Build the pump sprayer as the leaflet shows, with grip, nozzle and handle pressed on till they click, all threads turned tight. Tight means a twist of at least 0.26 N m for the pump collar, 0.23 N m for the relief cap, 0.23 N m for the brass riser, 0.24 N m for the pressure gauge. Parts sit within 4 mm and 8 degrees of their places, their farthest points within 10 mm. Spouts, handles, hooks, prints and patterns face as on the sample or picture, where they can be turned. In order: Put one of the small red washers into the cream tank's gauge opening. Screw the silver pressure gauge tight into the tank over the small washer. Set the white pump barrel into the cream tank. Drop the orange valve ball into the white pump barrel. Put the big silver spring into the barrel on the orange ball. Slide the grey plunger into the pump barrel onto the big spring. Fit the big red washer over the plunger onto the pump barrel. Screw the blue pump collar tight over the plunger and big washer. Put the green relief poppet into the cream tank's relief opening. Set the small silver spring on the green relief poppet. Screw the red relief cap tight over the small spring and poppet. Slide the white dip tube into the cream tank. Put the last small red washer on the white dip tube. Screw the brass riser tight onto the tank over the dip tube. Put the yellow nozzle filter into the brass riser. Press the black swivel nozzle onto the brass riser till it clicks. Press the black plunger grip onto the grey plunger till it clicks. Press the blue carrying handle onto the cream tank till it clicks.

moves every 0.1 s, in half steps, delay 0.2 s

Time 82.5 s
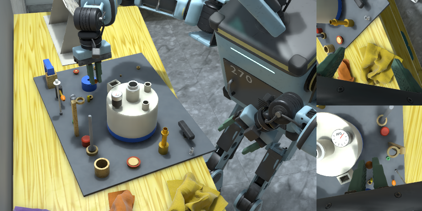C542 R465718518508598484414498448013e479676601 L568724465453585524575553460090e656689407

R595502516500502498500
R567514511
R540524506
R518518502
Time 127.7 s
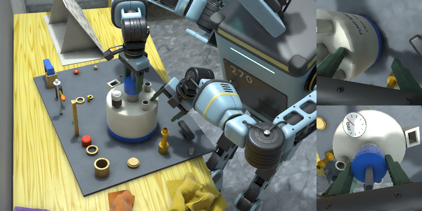C542 R492725524499600499450500586058e481665601 L518744518453585525574553459090e582699437

R500506500500610500500
R500506500500610500500e504486498
R500504500500608498500
R500502500500610498500
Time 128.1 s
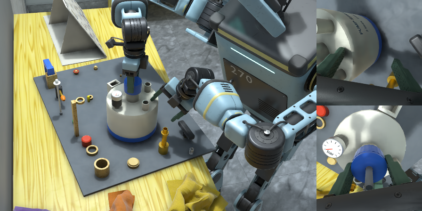C542 R492725523499600499529501596058e482663601 L518744518453585525574553459090e582699437

R500500500500602500510
R500500502500562500506
R500500502500522498500
R500500500500504498500
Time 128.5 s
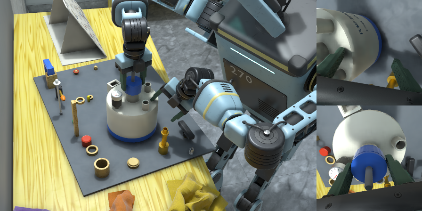C542 R492725523499600500587501549067e482661600 L518744518453585525574553459090e582699437

R500500498500492500500
R500500498500452500500
R500500500500412500500
R498500502500396500500
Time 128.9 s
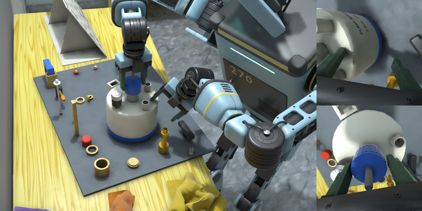C542 R492725523499600500585501552064e482661600 L518744518453585525574553459090e582699437

R500502502500390500500
R500500500500390500500
R500500498500390502500
R500500500500390500500e498506500
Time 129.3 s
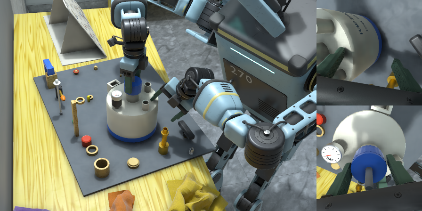C542 R492725524500600500524500597064e481665600 L518744518453585525574553459090e582699437

R500500500500390500500
R500500500500390500500
R500502500500390500500e498508502
R500500500500392500500
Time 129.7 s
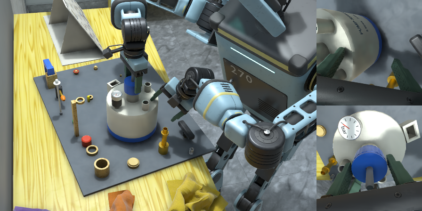C542 R492725523499600500443500582064e481667600 L518744518453585525574553459090e582699437

R500500500500390500500e500502504
R500500500500390500500
R500500500500392500500
R500500500500390500500e498508502
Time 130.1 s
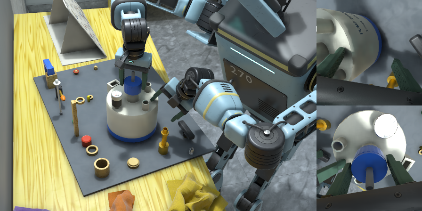C542 R492725524499600500401499514064e480668600 L518744518453585525574553459090e582699437

R500502500500390500500
R500500500500390500500e500502502
R500500500500390500500
R500498500500390500500
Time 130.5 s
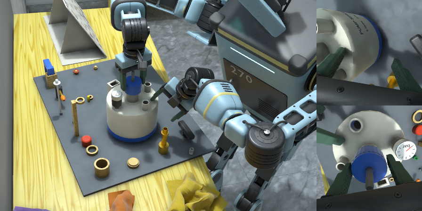C542 R492725524499600500423499436064e480670600 L518744518453585525574553459090e582699437

R500500500500390500500e498506498
R500502500500390500500
R500500500500390500500
R500502500502390500500e500502498
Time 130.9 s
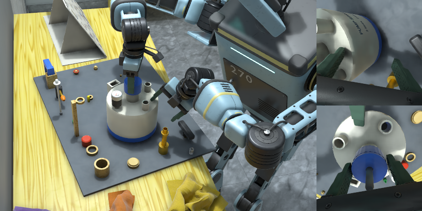C542 R492725523499600499496499400064e480671601 L518744518453584525574554459090e582699437

R498498500500392500500
R500500500500392500500
R500498500500390500500e498506500
R500502500500390500500
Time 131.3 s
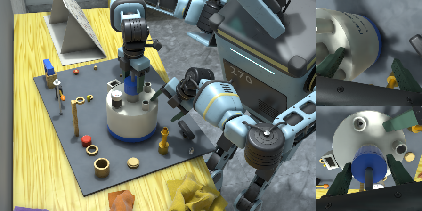C542 R492725524499600499571500430064e479673600 L518744518453584525574553459090e582700437

R500500500500398500500e500504500
R500502500500436500500
hold
hold
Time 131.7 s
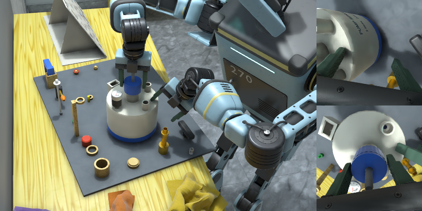C542 R492725524500600499600500499064e479674600 L518744518453585525574553459090e582699437

R500500500500500500488
hold
hold
hold
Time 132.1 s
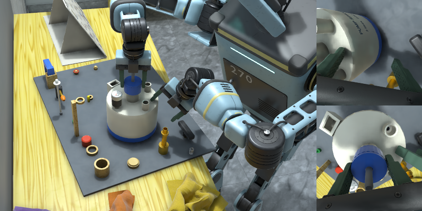C542 R492725523500600499600500504059e479674600 L518744518453585525574553459090e582699437

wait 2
R500502500500546500490 L498510502
R500504500500592500500e500494500 L498516502
R500504500500608500500 L500518502
R500506500500610500500
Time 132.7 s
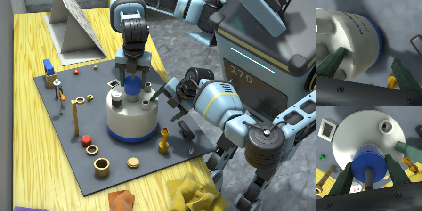C542 R492725523499600499598500479058e479674600 L517744518452584526574554460090e582699437

R500506500500610500500e500494498 L500516500e493506505
R500506500500610500500 Le493500505
R500506500500610500500
R500506500500610498500
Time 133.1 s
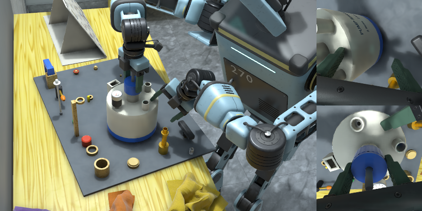C542 R492725523499600499551500414058e479673600 L517744518451583526573556460091e583700437

R500506500500610498500e502494502
R500506500500610500500
R500506500500610500500
R500506500500610498500e502492502
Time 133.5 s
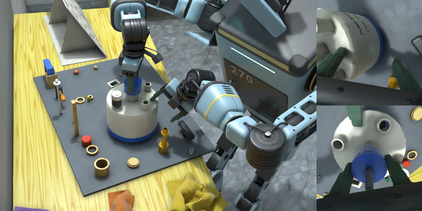C542 R492725524499600500471499404058e480671601 L517745518450583526573556460091e583700437

R500506500500610498500
R500506500500610500500
R500506500500610500500
R500506500500610500500e500496502
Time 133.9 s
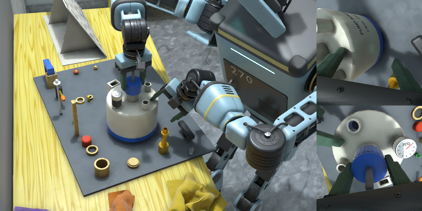C542 R492725524499600500409499458058e480670600 L517744518450583526573556460091e583700437

R500506500498610500500
R500506500498610500500e504488502
R500506500500610500500
R500506500500608498500
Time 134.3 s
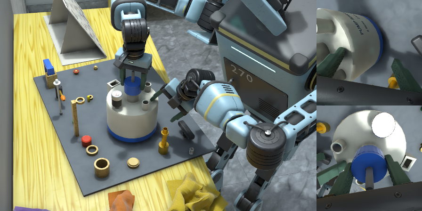C542 R492725524499600500408499539058e480669601 L517744518451583526573556460091e583699437

R500506500500610500500
R500506500500610500500e502490498
R500506500500608498500
R500506500500608498500
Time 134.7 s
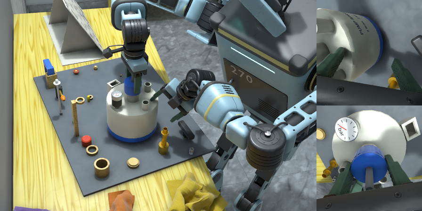C542 R492726524499600500467500595058e480668600 L517744518451583526573556460091e583700437

R500504500500610500500e502492500
R500504500500610500500
R500502500498610500500
R500500500498604500510e504490502
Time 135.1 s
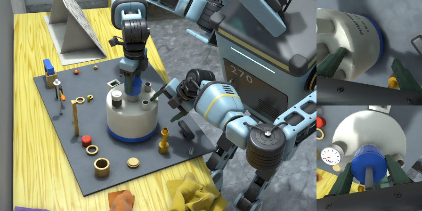C542 R492726524499600500547501588058e481666600 L517744518451583526573556460091e583700437

R500500500500564500506
R500500500498522500500
R498500500
R498500500500492500500
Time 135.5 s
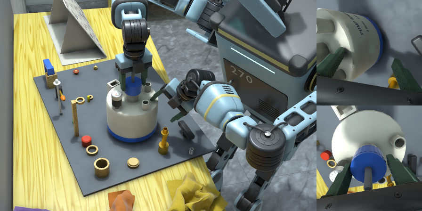C542 R492726524499600500589501546064e482664600 L517744518451583526573556460091e583700437

R498500500500454500500
R498502500500412500500
R498502500500392500500e498506500
R498502500500392500500
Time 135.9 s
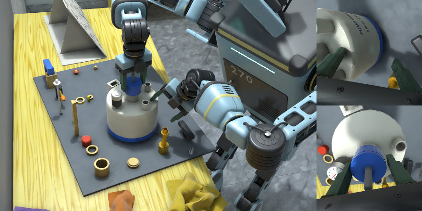C542 R492725524499600499575501566064e481664600 L517744518451583526573556460091e583700437

R498500500500390500500
R498500502500390500500e500504502
R498500500500392500500
R500500500500388500500
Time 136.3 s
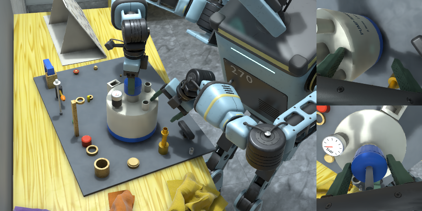C542 R492726524499600500502500600064e481667600 L517744518451583526573556460091e583700437

R498502500500390500500
R498502502500392500500e500502502
R498502500500392500500
R498500500500390500500
